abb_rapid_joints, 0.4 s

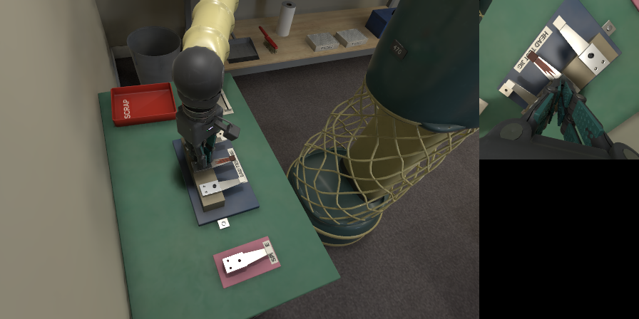R joints 90 10 90 77 90 90 -52, 806 149 73, -1 0 -100, 87 49 -1, 7. Torso joints 638. Camera 891 522 605, -26 -52 -81, -95 30 11
MoveAbsJ [90.0,10.3,89.9,77.5,90.4,90.3,-52.4], vmax, fine, tool0;
g_MoveTo 7.1;
Set_torso [637.8];

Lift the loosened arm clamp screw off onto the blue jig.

MoveAbsJ [90.0,8.7,90.0,75.3,90.1,90.1,-100.1], vmax, fine, tool0;
g_MoveTo 6.3;
